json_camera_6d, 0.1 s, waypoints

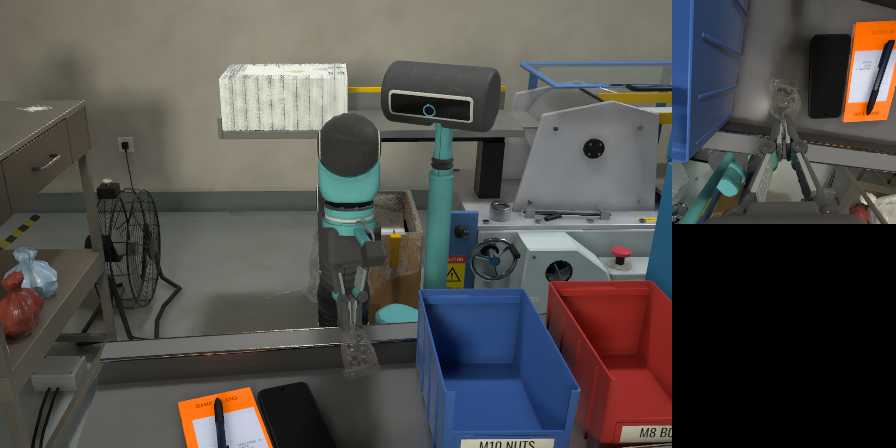R 18 126 890, 1 96 27, -95 9 -31, 2. Camera 576, 0 -92 -39
{"arm": {"position": [0.018, 0.126, 0.890], "rotation": [0.326, 0.250, -0.912, -0.945, 0.095, -0.312], "gripper": 0.002}}

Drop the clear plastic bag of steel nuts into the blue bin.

{"arm": {"position": [0.039, 0.079, 0.859], "rotation": [0.259, 0.132, -0.957, -0.966, 0.051, -0.254], "gripper": 0.006}}
